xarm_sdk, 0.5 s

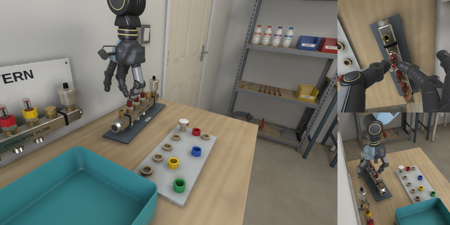R 834 -22 145, 0 0 -100, 100 -10 0, 13, tips 0 -19 176, 30 94 176, 0 17 178, -30 95 176. Camera 383 385 378, 50 -74 -45, -80 -59 7
arm.set_servo_cartesian([834.4, -21.7, 144.7, 179.8, 0.1, 84.5])
arm.set_gripper_position(75)
arm.move_thumb(0.0, -19.2, 175.8)
arm.move_index(30.3, 94.0, 175.9)
arm.move_middle(0.0, 17.5, 178.0)
arm.move_ring(-30.3, 94.8, 176.5)

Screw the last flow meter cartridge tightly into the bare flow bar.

arm.set_servo_cartesian([834.3, -21.5, 144.7, 179.8, 0.1, 84.6])
arm.set_gripper_position(205)
arm.move_thumb(0.0, -30.4, 175.8)
arm.move_index(30.3, 120.4, 160.8)
arm.move_middle(0.0, 28.5, 178.0)
arm.move_ring(-30.3, 119.3, 161.9)
